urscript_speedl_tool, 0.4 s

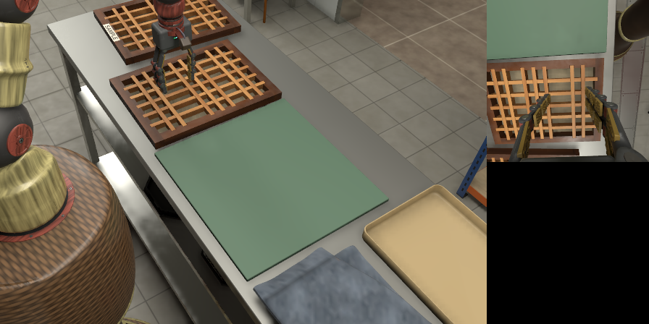R -156 915 1131, 1 100 0, -85 1 -53, 77. Base. Camera 1056, 2 74 67, 100 -3 0

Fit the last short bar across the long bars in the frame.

speedl(in_tool([0.004, -0.077, -0.102, -0.01, -0.03, 0.00]), a=5)
rq_move(0)
set_base([0.000, 0.000, 0.000])
